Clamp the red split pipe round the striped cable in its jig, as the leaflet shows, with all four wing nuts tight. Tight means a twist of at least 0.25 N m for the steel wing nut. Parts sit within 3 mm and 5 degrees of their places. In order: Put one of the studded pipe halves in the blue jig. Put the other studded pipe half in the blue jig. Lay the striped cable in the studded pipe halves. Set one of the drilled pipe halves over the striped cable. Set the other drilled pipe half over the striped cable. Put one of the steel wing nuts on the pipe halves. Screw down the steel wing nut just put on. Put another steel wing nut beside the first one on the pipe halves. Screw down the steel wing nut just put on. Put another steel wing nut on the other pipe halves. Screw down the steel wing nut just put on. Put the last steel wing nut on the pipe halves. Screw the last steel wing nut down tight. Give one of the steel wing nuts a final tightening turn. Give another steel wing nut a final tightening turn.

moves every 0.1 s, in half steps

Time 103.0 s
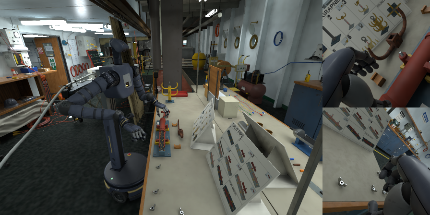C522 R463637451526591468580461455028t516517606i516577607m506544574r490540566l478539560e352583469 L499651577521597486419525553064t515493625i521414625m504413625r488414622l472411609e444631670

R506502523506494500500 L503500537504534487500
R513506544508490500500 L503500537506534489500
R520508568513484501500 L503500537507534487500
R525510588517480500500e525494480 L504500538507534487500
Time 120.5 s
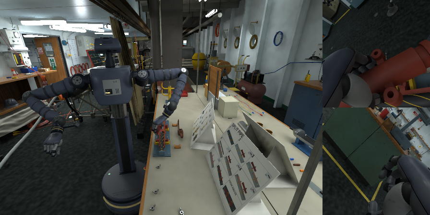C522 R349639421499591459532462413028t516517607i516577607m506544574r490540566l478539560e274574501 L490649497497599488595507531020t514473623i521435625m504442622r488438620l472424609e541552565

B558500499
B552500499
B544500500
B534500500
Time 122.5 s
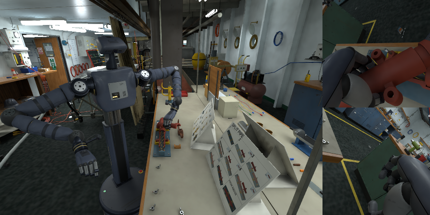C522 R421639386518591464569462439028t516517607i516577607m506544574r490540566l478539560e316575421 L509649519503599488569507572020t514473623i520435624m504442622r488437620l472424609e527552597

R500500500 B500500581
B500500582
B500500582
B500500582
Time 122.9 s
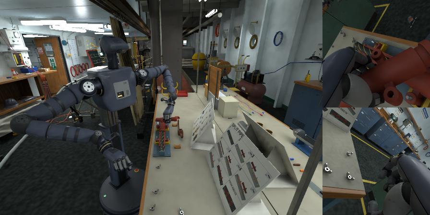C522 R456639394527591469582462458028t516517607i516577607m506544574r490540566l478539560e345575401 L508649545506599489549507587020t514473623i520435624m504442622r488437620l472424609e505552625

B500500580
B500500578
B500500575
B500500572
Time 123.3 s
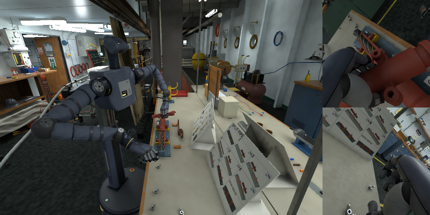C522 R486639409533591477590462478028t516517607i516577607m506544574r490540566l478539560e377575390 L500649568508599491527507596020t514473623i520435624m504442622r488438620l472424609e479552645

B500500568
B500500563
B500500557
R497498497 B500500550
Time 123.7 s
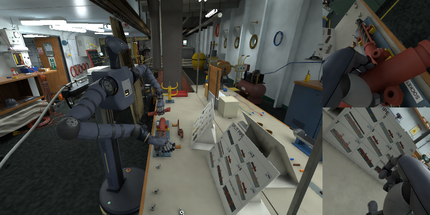C522 R506639425537591483592462496028t516517607i516577607m506544574r490540566l478539560e404575387 L491649585510599492508507599020t514473623i520435624m504442622r488438620l472424609e454552657

B500500544
R497500497 B500500538
B500500531
L500494497 B500500522
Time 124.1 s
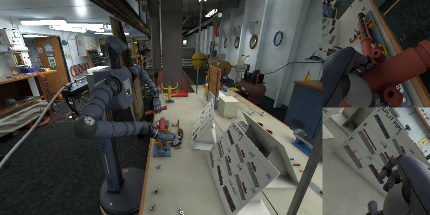C522 R516639436539591487592462506028t516517607i516577607m506544574r490540566l478539560e420575387 L484649593510599494497507600020t514473623i520435624m504442622r488438620l472424609e438552662

B500500514
R497500497 B500500507
hold
hold
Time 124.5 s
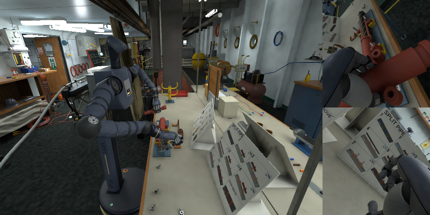C522 R518639438539591488592462507028t516517607i516577607m506544574r490540566l478539560e424574388 L483649594511599494495507600020t514473623i520435624m504442622r488438620l472424609e434552662

L506494489499494501500
L516494476496488501500
L528494460492478500500
L537494449487472501500
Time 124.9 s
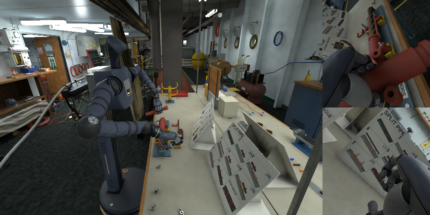C522 R517639438539591488592462507028t516517607i516577607m506544574r490540566l478539560e424574388 L487649588511599490483511598020t514473623i520435624m504442622r488438620l472424609e437555662

L540494443486468500500
L540494443486468500500
L530492453489474500500
L520492466492482500500
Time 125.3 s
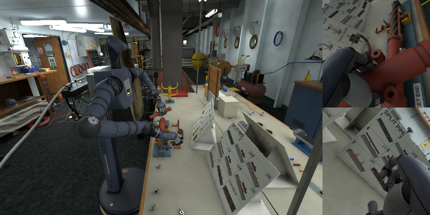C522 R518639438539591488592462507028t516517607i516577607m506544574r490540566l478539560e424574388 L495649577513598484463520591020t514473623i520435624m504442622r488438620l472424609e444562661

L514492472493484499500
L511494472493484499500
L511494469493486499500
R500500500 L513494465493484499500
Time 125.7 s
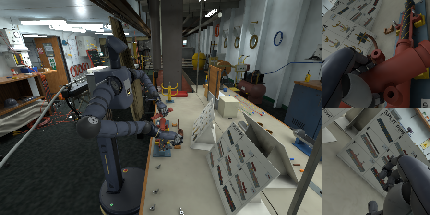C522 R517639438539591488592462507028t516517607i516577607m506544574r490540566l478539560e424574388 L498649570516597480454525585020t514473623i520435624m504442622r488438620l472424609e446567660

L516492462493480499500
L516492462493480499500
L516492451492476497500
L516494434489470497500
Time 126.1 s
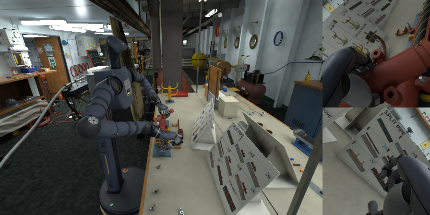C522 R518639438539591488592462507028t516517607i516577607m506544574r490540566l478539560e424575388 L502649560521595477440531574020t514473623i520435624m504442622r488438620l472424609e446580657

L513494422490466499500
L507492419494464500500
L500492418496462501500
L493492417497464506500
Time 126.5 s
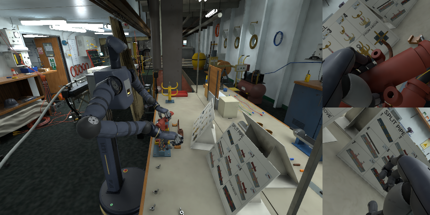C522 R518639438539591488592462507028t516517607i516577607m506544574r490540566l478539560e424575388 L504649542526594479422533553020t514473623i520435624m504442622r488438620l472424609e443606644

L487492417499466507500
L483494418501466510500
L480496421501466513500
L480496424501468516500
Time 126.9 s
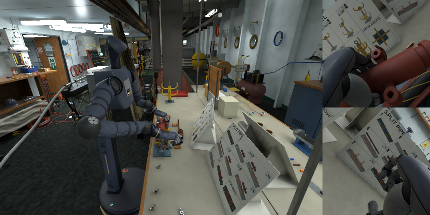C522 R518639438539591488592462507028t516517607i516577607m506544574r490540566l478539560e424575388 L501650525522596486408526530020t514473623i520435624m504442622r488438620l472424609e440629617

L482500425500468517500
R497498500 L484504428499470518500
L486512441500472520500
L489522455500474517500
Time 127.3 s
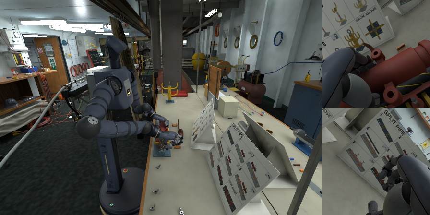C522 R517639438539591488592462507028t516517607i516577607m506544574r490540566l478539560e424574388 L497653511511599490401512508020t514473623i520435624m504442622r488438620l472424609e437637590

L493528473499482513500e492504455
R500500503 L496528493499488507500e494502486
R500500503 L499516501499494504500
L499504501
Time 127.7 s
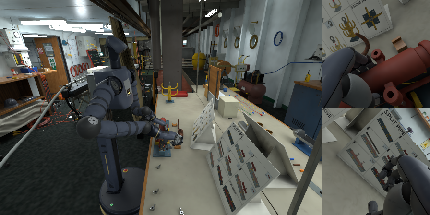C522 R518639438539591488592462507028t516517607i516577607m506544574r490540566l478539560e424575388 L497659509507599490400507500020t514473623i520435624m504442622r488438620l472424609e435638584

hold
hold
hold
L499494501
L497498503501500499500
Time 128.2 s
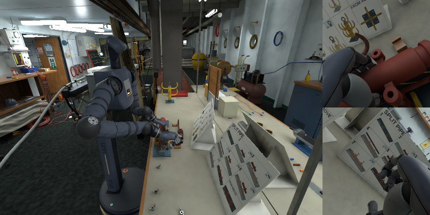C522 R518639438539591488592462507028t516517607i516577607m506544574r490540566l478539560e424575388 L497659509507599490400507500020t513473623i520435624m504442622r488438620l472424609e435638584

L496502501t502479495m501501500r499500501l500501500
L497504500
L500504500
L499504501r500503499
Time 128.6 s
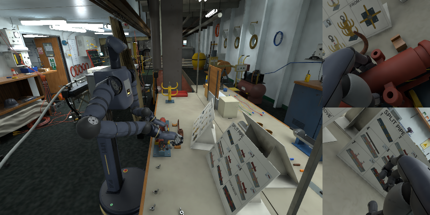C522 R518639438539591488592462507028t516517607i516577607m506544574r490540566l478539560e424575388 L497661509507599490400507500020t513474623i520435624m505441622r487437621l472425609e435638585

L499504501
L499504501
L499504501
L497506500
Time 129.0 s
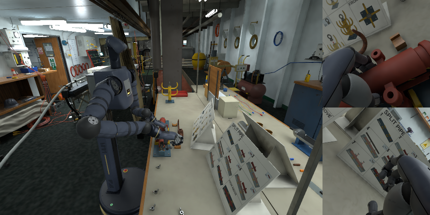C522 R518639438539591488592462507028t516517607i516577607m506544574r490540566l478539560e424575388 L497663509508599490400508500020t513474623i520435624m505441622r487438621l472425609e435638585

L497510500
L497510500
L497514500t504478494r500501500
L500494500
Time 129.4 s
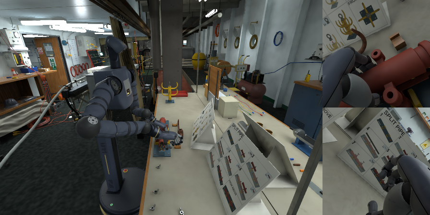C522 R517639438539591488592462507028t516517607i516577607m506544574r490540566l478539560e424575388 L497664509508599490400508500021t512473623i520435624m505440622r487438621l472425609e434638585

L500494500
hold
hold
hold
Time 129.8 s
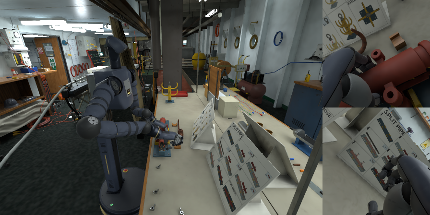C522 R518639438539591488592462507028t516517607i516577607m506544574r490540566l478539560e424575388 L497664509507599490400507500021t513473623i520435624m505440623r487437621l472425609e434638585

hold
L497500500t503485496i500512497
Lt501495499i500504499m500501500r500501500
Lt500501500i500499500m500499500r500499500l500499500
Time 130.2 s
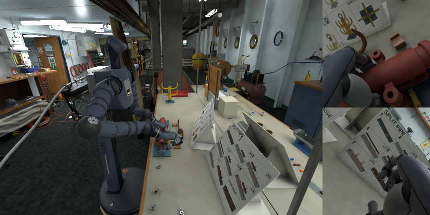C522 R518639438539591488592462507028t516517607i516577607m506544574r490540566l478539560e424575388 L497664509508599490400508500022t513474623i520434625m505440622r487437621l472425609e434638585

Lt500502500i500498500m500497500r500497500l500497500
Lt500503500i500498500m500496500r500496500l500496500
Lt500505501i500497500m500494501r500495500l500495500
Lt501516501i500487500m500482502r500482500l500488500
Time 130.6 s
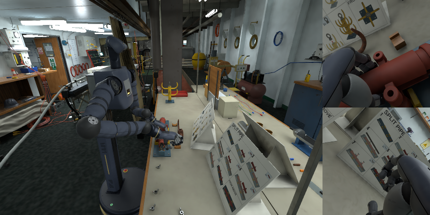C522 R518639438539591488592462507028t516517607i516577607m506544574r490540566l478539560e424575388 L497664509507599490400507500029t513476623i520429625m505435623r487433621l472421609e434638585

Lt502523501i500482500m499475502r500481500l501490500
Lt503521499i500482499m499477500r501482500l501495500
Lt502508500i500492500m499488500r501490499l501500500
Lt500497500i500501500m500499500r501498500l500499500
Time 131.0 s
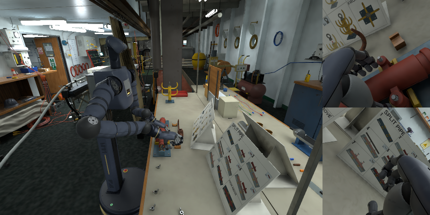C522 R517639438539591488592462507028t516517607i516577607m506544574r490540566l478539560e424575388 L496664509507599490400507500075t516499624i520410625m504409625r487412621l472412609e434638585

Lm500505501
Lt500495500
Lr500501500l500498499
Lm500501500
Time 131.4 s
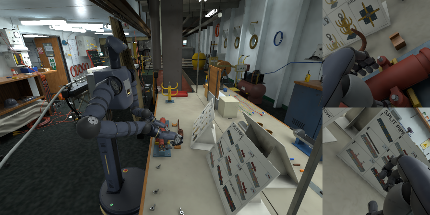C522 R517639438539591488592462507028t516517607i516577607m506544574r490540566l478539560e424575388 L496664509507599490400507500064t515493624i520414625m504414626r488413621l473411609e434638585

hold
L500502500
L500504500l499497499
hold
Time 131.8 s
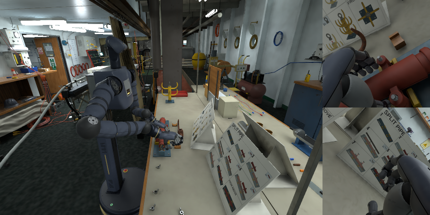C522 R517639438539591488592462507028t516517607i516577607m506544574r490540566l478539560e424575388 L496664509507599490400507500064t515492624i520414625m504414625r488413621l473413610e434638585

L499498501
L499496501
L500494500
L500494500
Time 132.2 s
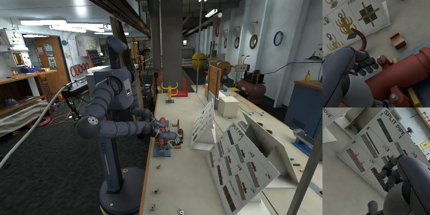C522 R517639438539591488592462507028t516517607i516577607m506544574r490540566l478539560e424575388 L496664509507599490400507500064t515492624i520414625m504414625r488413621l473412610e434638585

L500492500
L500494500
L500496500
hold
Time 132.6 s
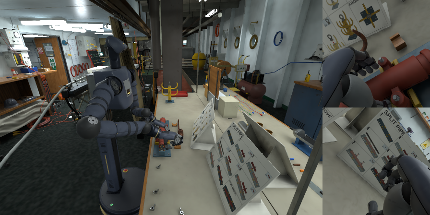C522 R517639438539591488592462507028t516517607i516577607m506544574r490540566l478539560e424575388 L496662509507599490400507500064t515492624i520414625m504414625r488413621l473412610e434638585

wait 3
Ri500501501
Rt501498505i499504507
Rt502490513i498513515
Rt500480516i499522515
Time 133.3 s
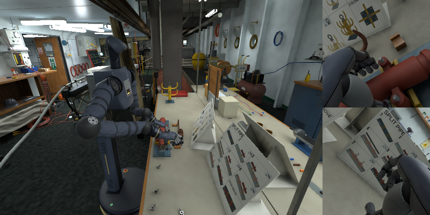C522 R517639438539591488592462507038t517511616i514586619m506544574r490540566l478539560e424575388 L496662509507599490400507500064t515492624i520414625m504414625r488413621l473412610e434638585

Rt498475511i500520509
Rt500481504i501512503
Rt500491500i501505500
Rt499496499i500503499
